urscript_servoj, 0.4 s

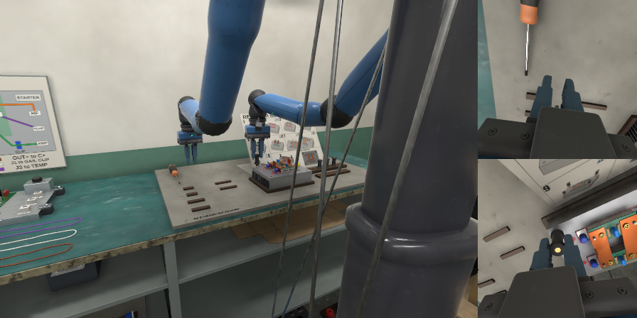R joints -33 31 71 0 -102 33, 530 78 129, 0 0 -100, 0 -100 0, 20. L joints 15 28 72 0 -100 0, 582 350 106, 0 0 -100, 26 -96 0, 18. Torso joints 832. Base. Camera -381 306 386, 95 -16 -28, -17 -99 -1
servoj([-0.5808, 0.5422, 1.2324, -0.0046, -1.7757, 0.5823]) # right
rq_move(200) # right
servoj([0.2601, 0.4820, 1.2604, -0.0034, -1.7447, 0.0051]) # left
rq_move(206) # left
set_torso([0.832])
set_base([0.000, 0.000, 0.0000])

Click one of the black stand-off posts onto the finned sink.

servoj([-0.5857, 0.5182, 1.2651, -0.0091, -1.7729, 0.5865]) # right
rq_move(227) # right
servoj([0.2596, 0.4813, 1.2622, -0.0036, -1.7456, 0.0055]) # left
set_base([0.000, 0.000, 0.0003])
